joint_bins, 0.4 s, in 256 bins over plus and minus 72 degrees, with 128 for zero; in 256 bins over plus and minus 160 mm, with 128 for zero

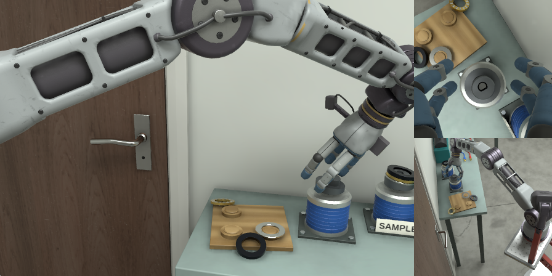R joints 17 63 49 27 85 -36, 926 -96 125, -11 51 -85, 98 22 0, 84, tips 18 -48 147, 18 52 147, -18 50 147, -18 -49 147. Torso joints 509. Base. Camera 252 -601 471, 56 76 -32, 80 -60 0

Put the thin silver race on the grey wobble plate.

125 108 152 119 111 166 152 128 128 128 128 126 128 128 126 128 128 130 128 128 128 128 128
